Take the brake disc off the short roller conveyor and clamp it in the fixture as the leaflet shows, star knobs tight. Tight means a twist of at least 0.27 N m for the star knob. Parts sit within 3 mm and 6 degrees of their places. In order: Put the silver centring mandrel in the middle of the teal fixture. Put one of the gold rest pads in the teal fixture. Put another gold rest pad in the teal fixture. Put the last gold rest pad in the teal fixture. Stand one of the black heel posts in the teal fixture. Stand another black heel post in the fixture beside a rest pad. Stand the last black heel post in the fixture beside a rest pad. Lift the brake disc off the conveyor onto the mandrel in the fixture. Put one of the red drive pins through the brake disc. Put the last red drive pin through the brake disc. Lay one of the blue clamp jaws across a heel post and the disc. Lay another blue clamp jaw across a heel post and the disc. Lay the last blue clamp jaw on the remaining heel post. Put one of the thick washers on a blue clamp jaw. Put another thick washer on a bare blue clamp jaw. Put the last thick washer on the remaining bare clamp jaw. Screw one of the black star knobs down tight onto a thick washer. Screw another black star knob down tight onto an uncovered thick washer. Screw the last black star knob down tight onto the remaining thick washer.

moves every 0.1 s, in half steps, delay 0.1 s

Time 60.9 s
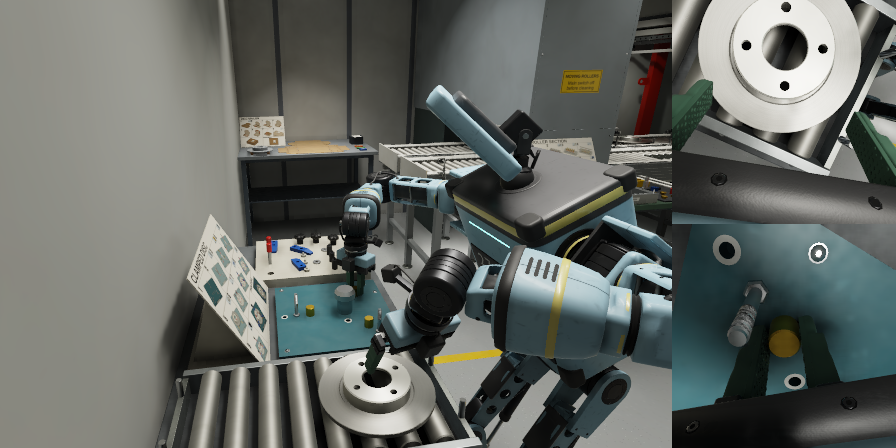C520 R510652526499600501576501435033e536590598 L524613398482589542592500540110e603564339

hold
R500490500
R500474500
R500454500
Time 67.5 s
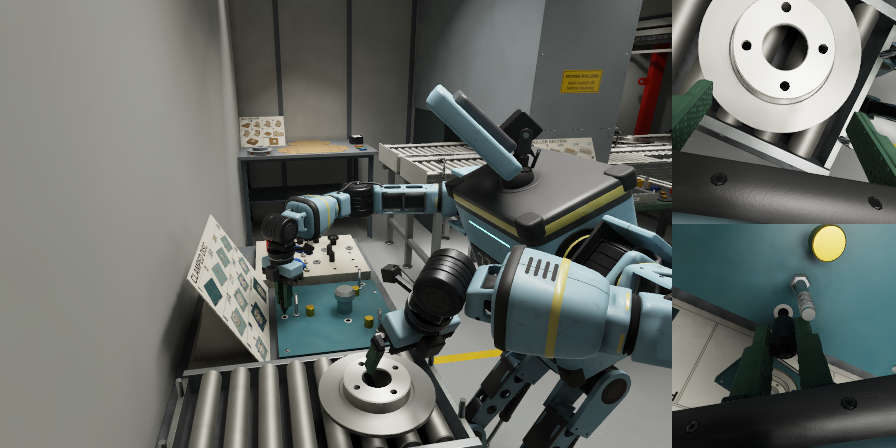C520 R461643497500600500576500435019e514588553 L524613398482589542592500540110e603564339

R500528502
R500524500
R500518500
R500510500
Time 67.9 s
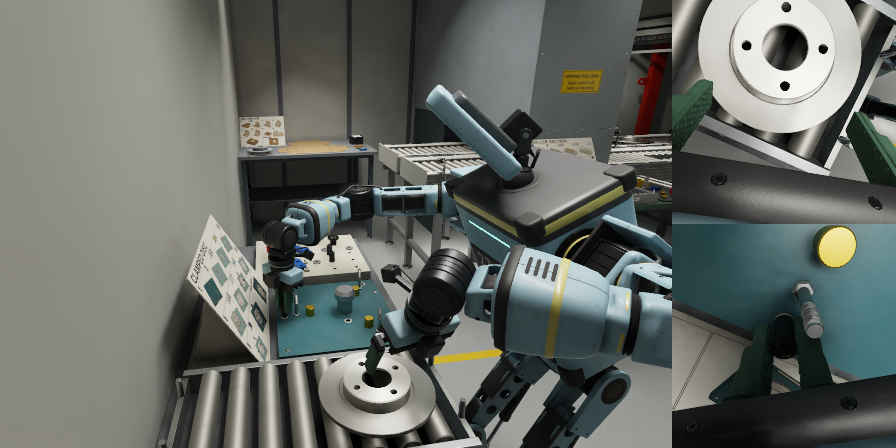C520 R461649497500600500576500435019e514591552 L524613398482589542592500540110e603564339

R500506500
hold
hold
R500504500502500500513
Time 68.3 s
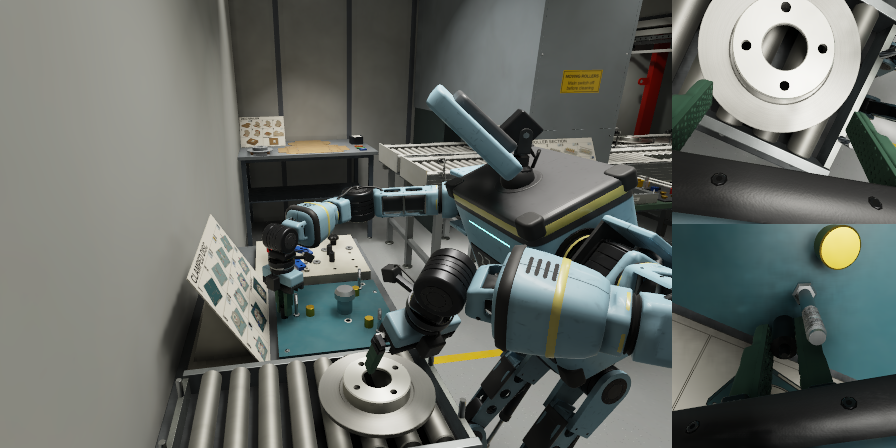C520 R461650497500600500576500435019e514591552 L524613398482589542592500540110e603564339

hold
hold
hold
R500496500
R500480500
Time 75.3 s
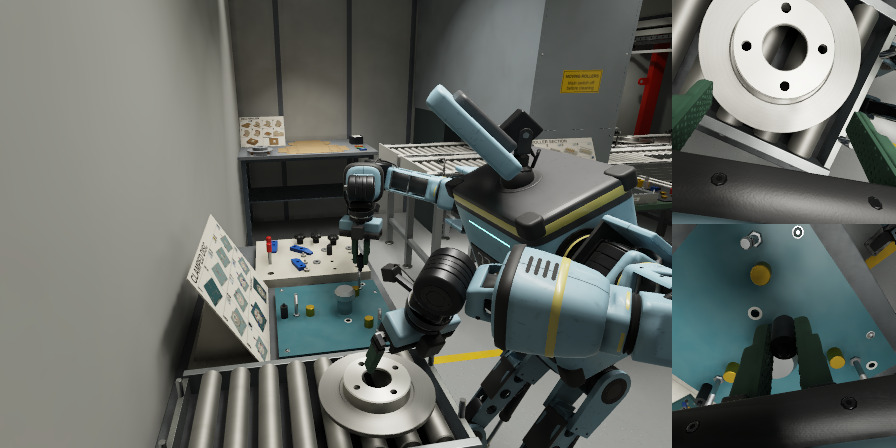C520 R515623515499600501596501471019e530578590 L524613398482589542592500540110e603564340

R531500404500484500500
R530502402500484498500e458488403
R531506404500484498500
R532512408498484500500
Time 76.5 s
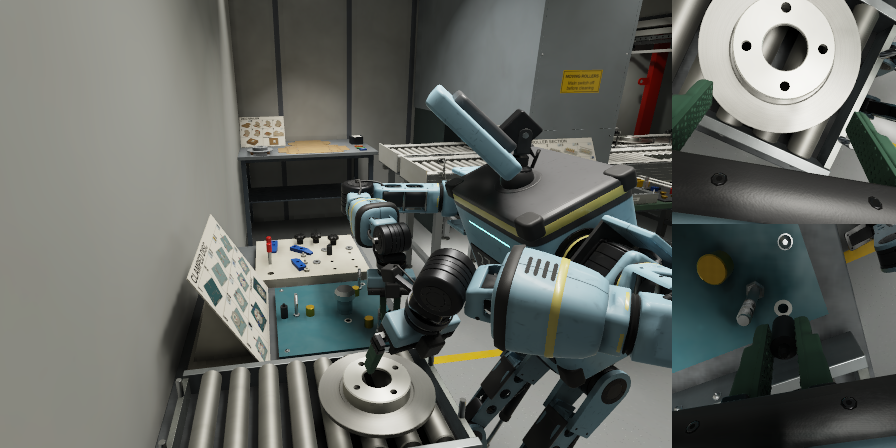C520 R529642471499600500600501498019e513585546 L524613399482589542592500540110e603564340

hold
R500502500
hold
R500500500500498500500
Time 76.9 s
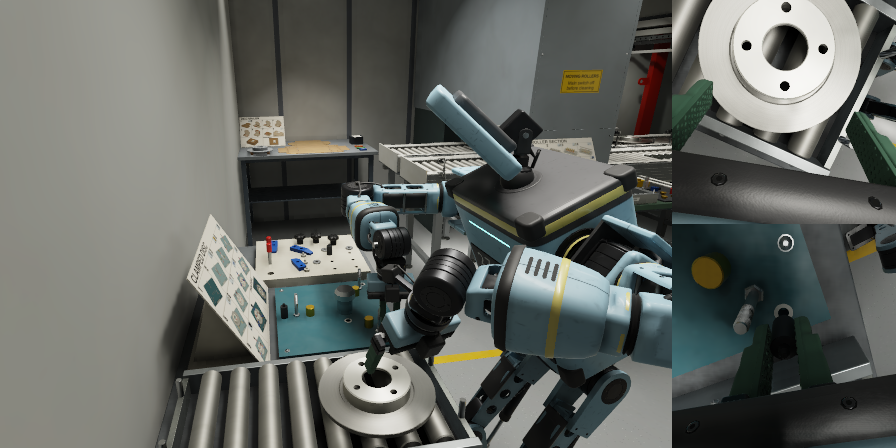C520 R529644471499600500600501498019e513586546 L524613398482589542592500540110e603564339

hold
hold
R500510500
R500522500
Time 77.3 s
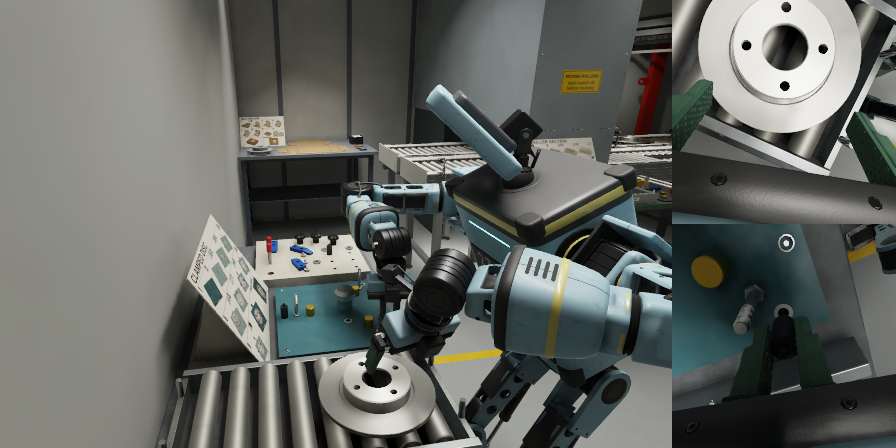C520 R529645471499600500600501499019e513587546 L524613398482589542592500540110e603564339

R500528500500502502500
R500526500
R500518500500500500500
R500510500
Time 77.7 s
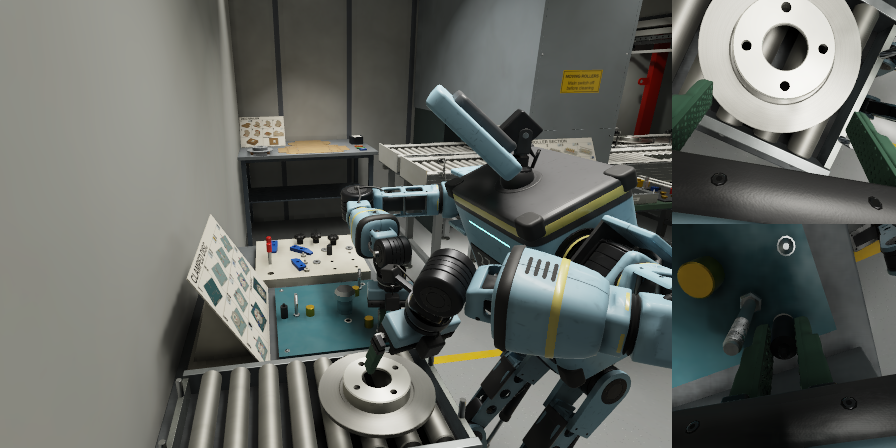C520 R529650471498600500600502498019e513589546 L524613398482589542592500540110e603564339

hold
hold
R500502500500500500513
hold
hold
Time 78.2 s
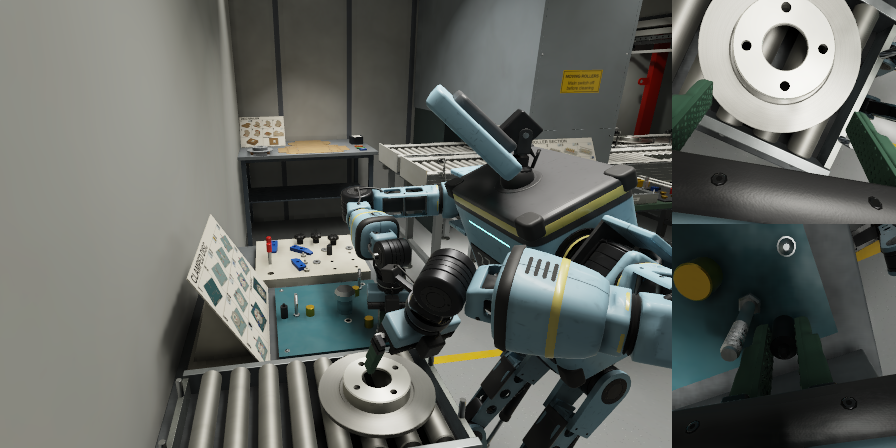C520 R529651471499600500600501498022e514590546 L524613398482589542592500540110e603564339

hold
R500496500
R500480500
R500460500500500500504
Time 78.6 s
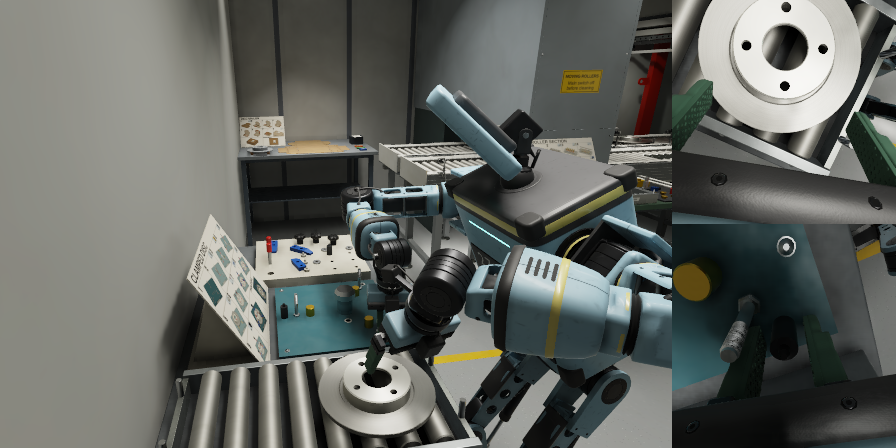C520 R529650471499600500600501498032e514589546 L524613398482589542592500540110e603564339

R500438500e499460502
R500424502e500450502
R499412504
R496412511500502500500
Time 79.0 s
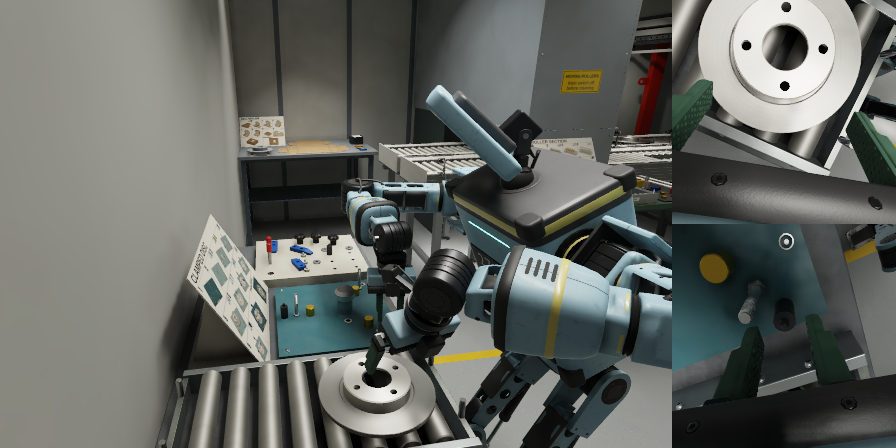C520 R529638471499600500600501498036e513582546 L524613398482589542592500540110e603564339

R485440543500508500500
R475472578500512500500
R471490595501514498500
R469496596502516500500e526500601
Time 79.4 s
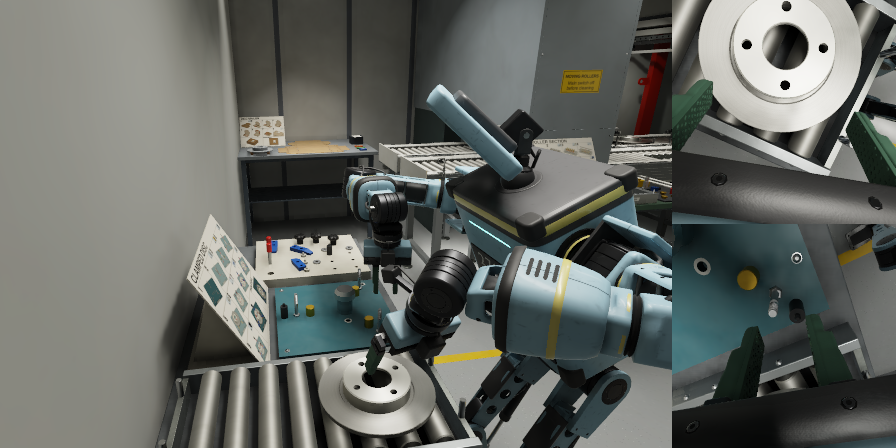C520 R526624480498600500600502493036e515576557 L524613398482589542592500540110e603564339

R469498596500516500500e536498598
R471498595500514500500
R471500595500514500500
R471502595502516500500
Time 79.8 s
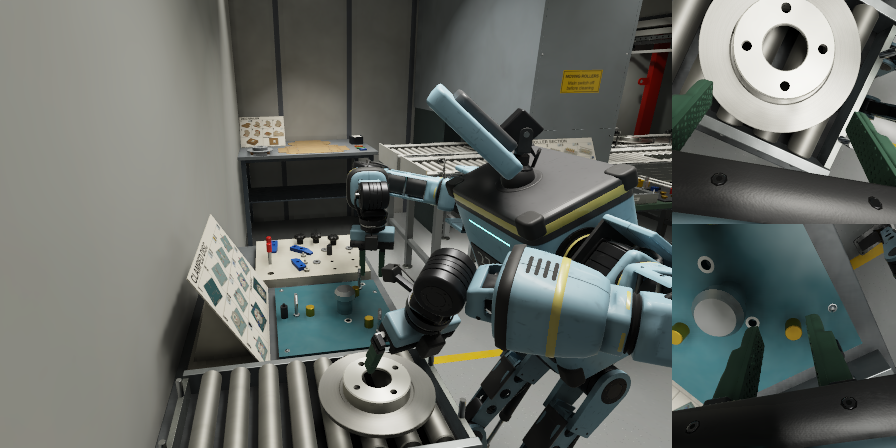C520 R519623502499600500598501482036e523576579 L524613398481589542592500540110e603564340

R469500596502516500500
R471500595500514500500
R471500595500514500500
R471500595502516500500
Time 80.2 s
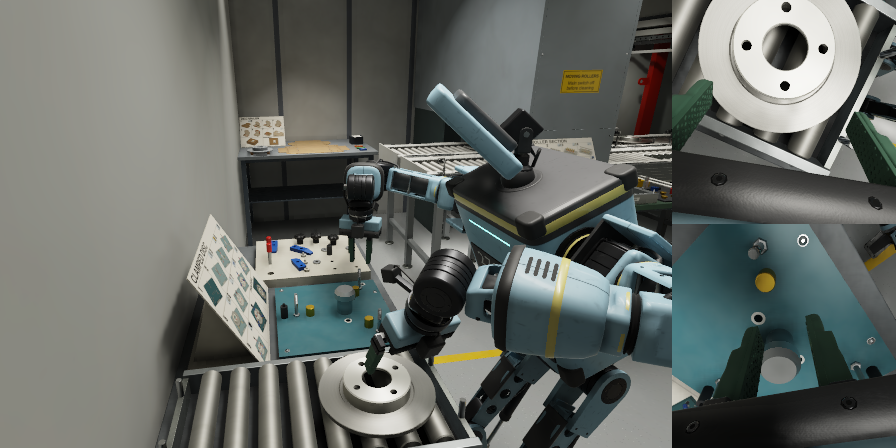C520 R513624523499600500596501470036e535579597 L524613398482589542592500540110e603564340

R469500596502516500500
R469500594500514502500
R469500596500514502500
R471500595502516500500
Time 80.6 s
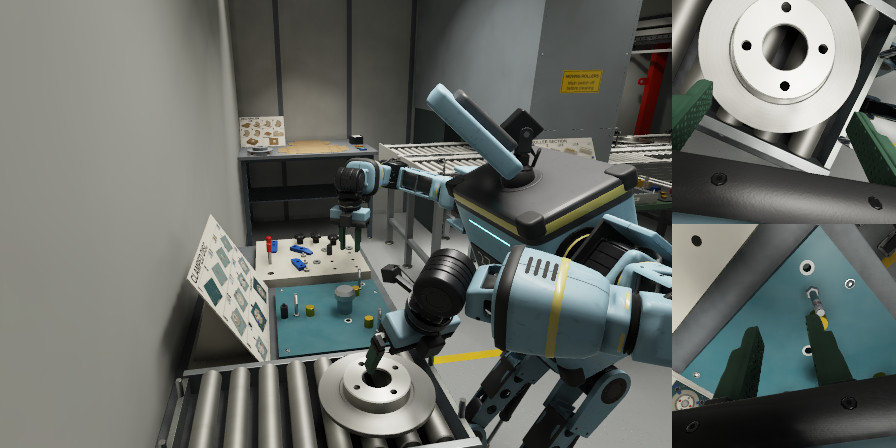C520 R506624547499600500591501458036e551582611 L524613398482589542592500540110e603564340

R471500595502516500500
R471500593500514500500
R471500593500514500500
R469500596502516500500
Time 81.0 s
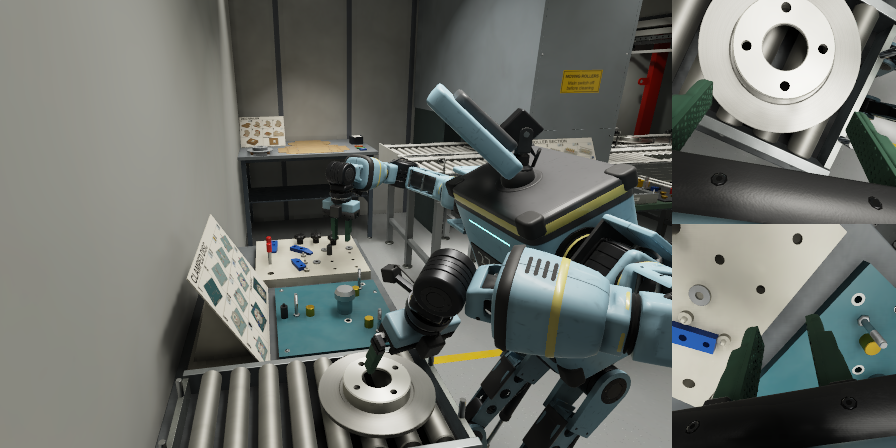C520 R499624568500600500586500448036e560583616 L524613398482589542592500540110e603564340

R469502596502516501500
R471504593500514502500
R472512589500514500500
R475524578500514500500
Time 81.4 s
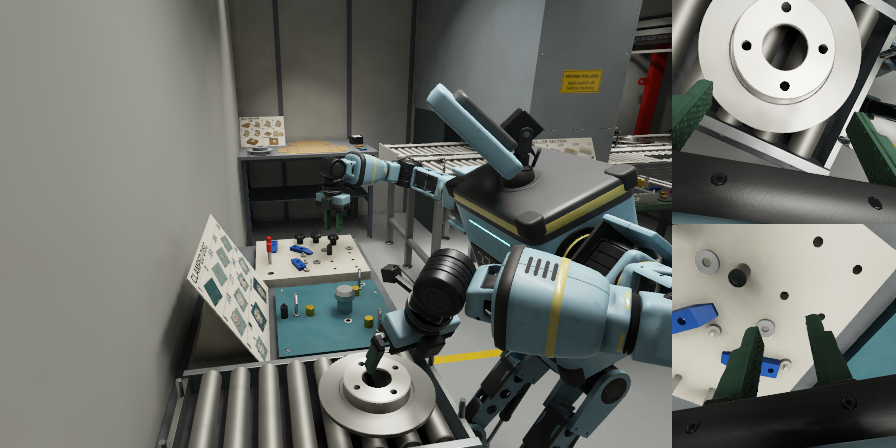C520 R494624587500600500580500440036e563583617 L524613398482589542592500540110e603564340

R486540544
R495552515502502501500
R500546500
R501532498
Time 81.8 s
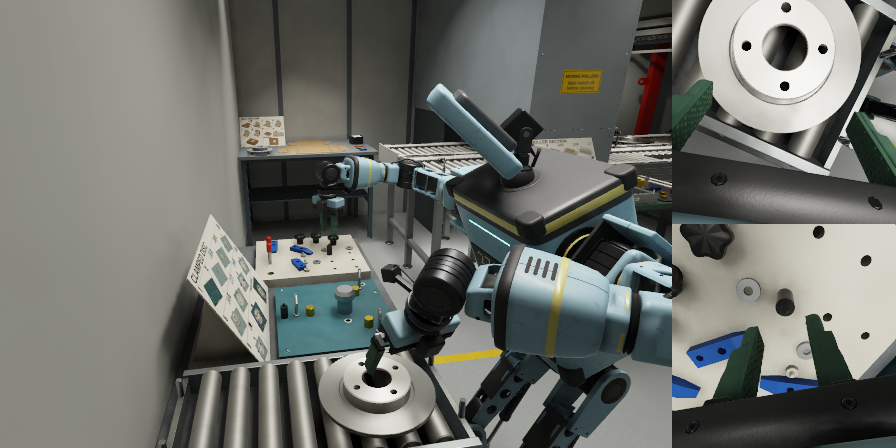C520 R491634598500600500576500435036e565585618 L524613398482589542592500540110e603564340

R500516498
R500504500
hold
hold
R500518498
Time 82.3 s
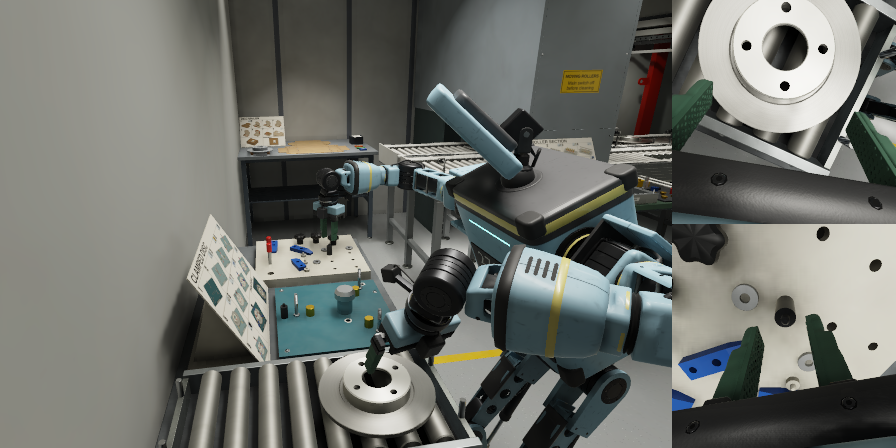C520 R491637598500600500576501435036e565585618 L524613398482589542592500540110e603564340

R500536498
R502546500
R500542500
R500532500
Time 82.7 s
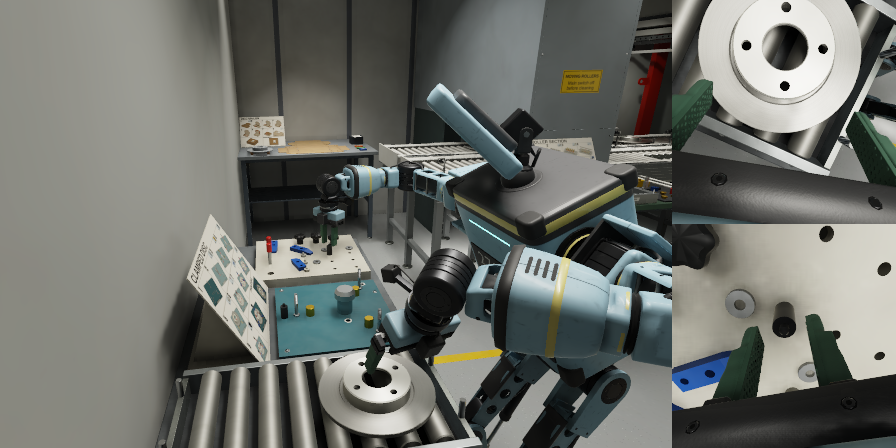C520 R491643598500600500576501435036e565586618 L524613398482589542592500540110e603564340

R500520500
R502514500
R500508500
hold
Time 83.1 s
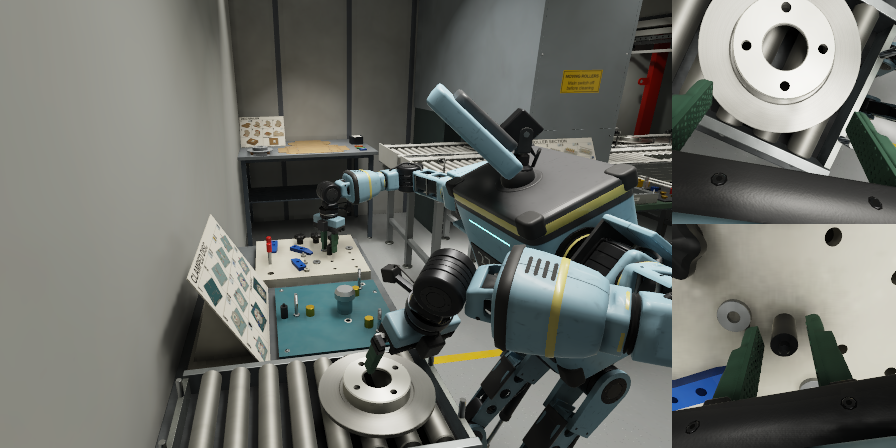C520 R491648598500600500576501435036e565587618 L524613398482589542592500540110e603564340

hold
R500500500500500498472
hold
hold
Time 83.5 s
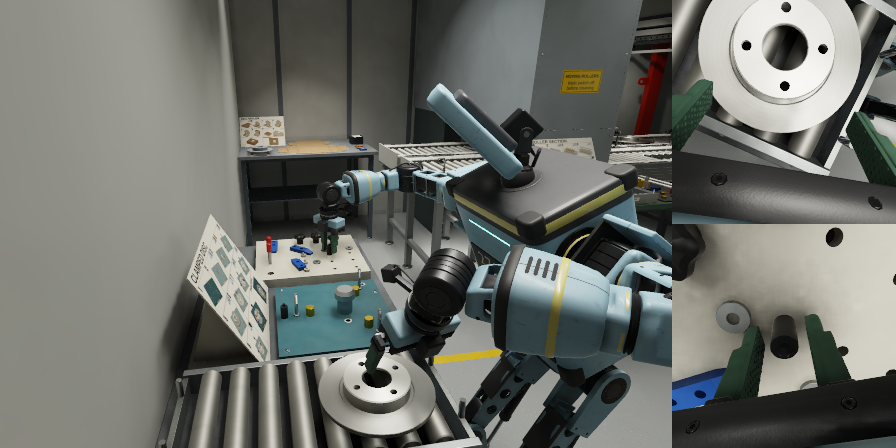C520 R491649598500600500576500435028e565587618 L524613398482589542592500540110e603564340

hold
R500496500
R500482500
R501466498
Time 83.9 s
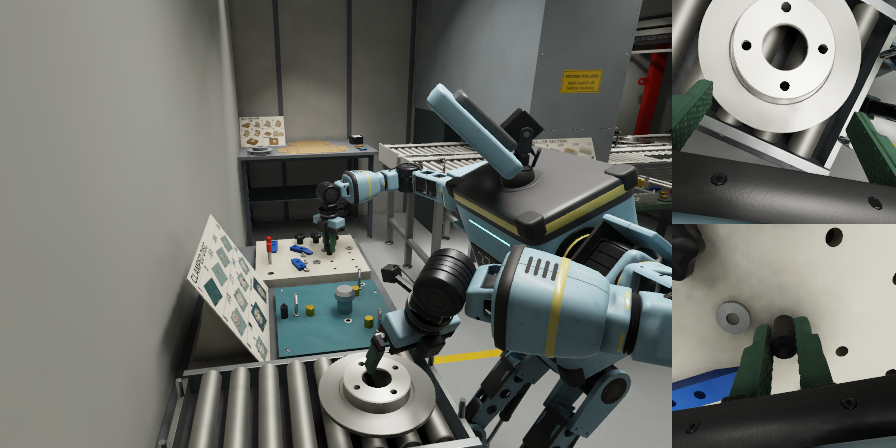C520 R491649598500600500576500435019e564587618 L524613398482589542592500540110e603564340

R508458484
R518458463
R529470440
R539484421
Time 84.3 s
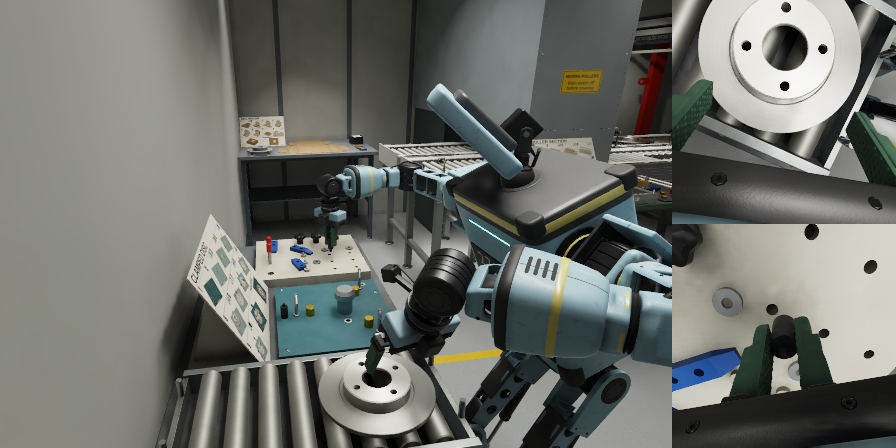C520 R493640594500600500576500435019e566586618 L524613398482589542592500540110e603564340

R545494411
R545498411
R544500409
R544502409
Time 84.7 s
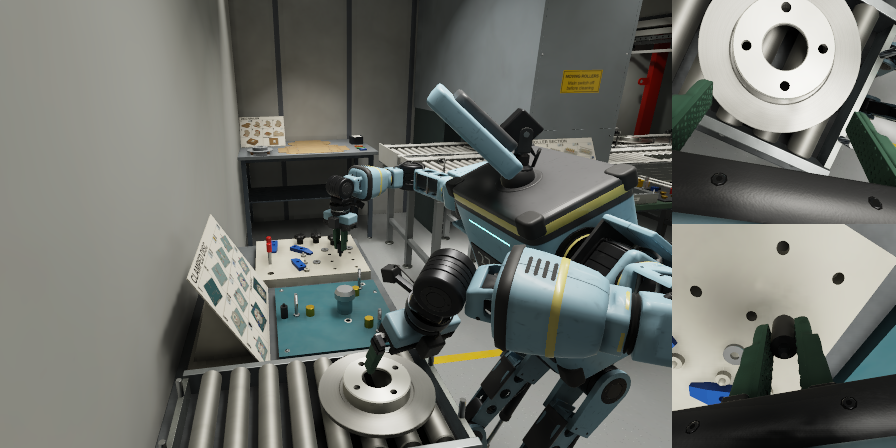C520 R502638575500600501576501435019e565586618 L524613398482589542592500540110e603564340

R544502409
R543502412e465502484
R538504419e463498482
R534508428
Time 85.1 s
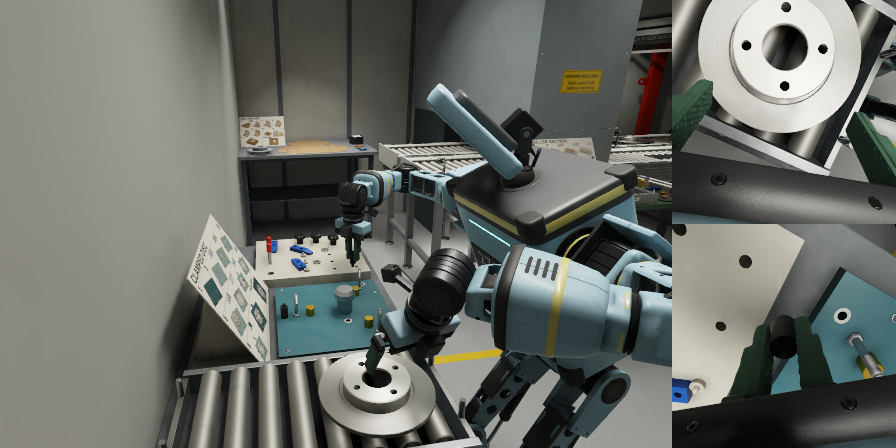C520 R511639555500600501576501435019e559587615 L524613398482589542592500540110e603564340

R525514449
R515518470
R507516488498500500500
R503512495
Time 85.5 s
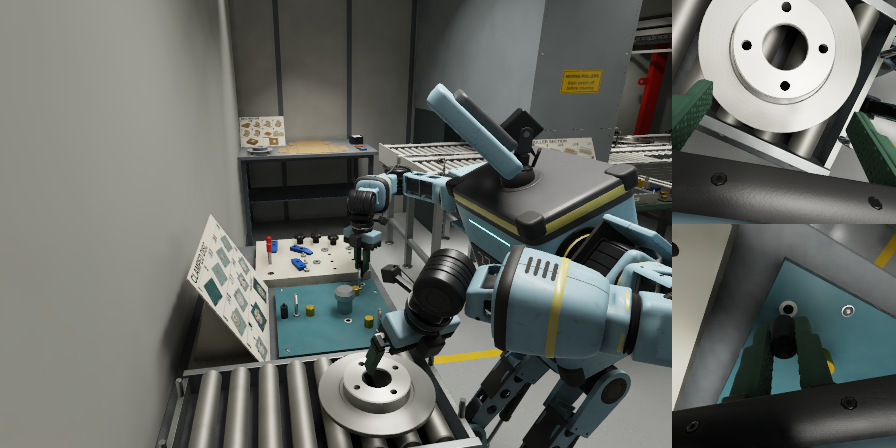C520 R517642543500600501576501435019e552588611 L524613398482589542592500540110e603564340

R500508500
R500502500
hold
hold
R500512500
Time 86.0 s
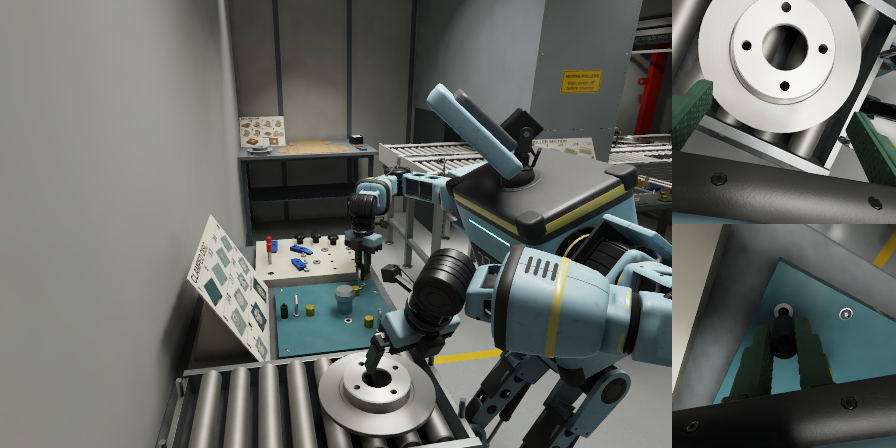C520 R517643543499600500576500435019e552588611 L524613398482589542592500540110e603564340

R500526500
R500530500502500500500
R500526500
R500518500
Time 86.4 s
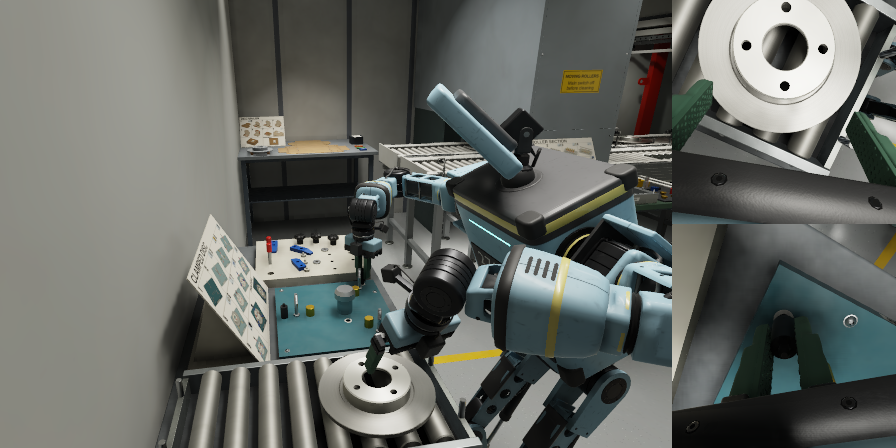C520 R517648543500600501576501435019e552590611 L524613398482589542592500540110e603564340

R500510500
hold
hold
R500502500500500500513
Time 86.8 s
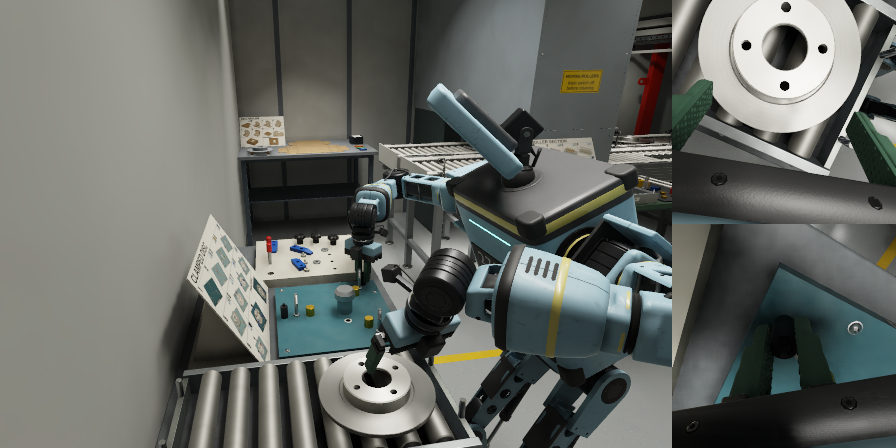C520 R517651543499600501576501435019e552591611 L524613398482589542592500540110e603564340

hold
hold
hold
R500498500
R500480500
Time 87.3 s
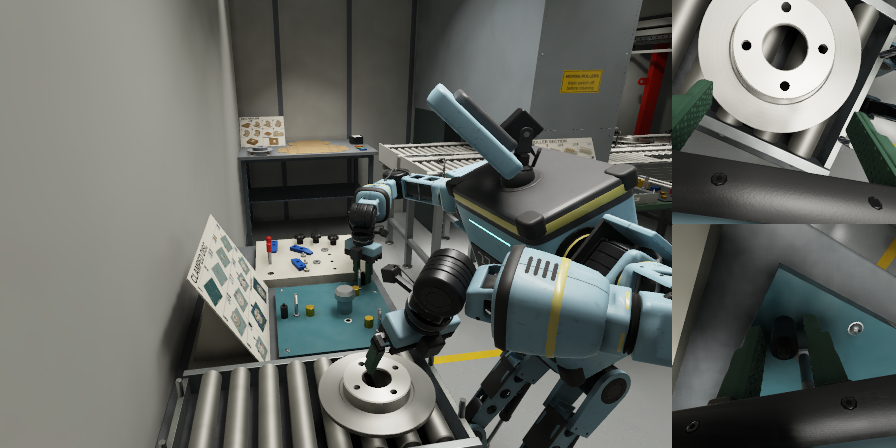C520 R517651543500600501576501435032e552591611 L524613398482589542592500540110e603564340

R498456500500498500540
R498432500499494502540
R500416498495488503540
R499410488493482504540
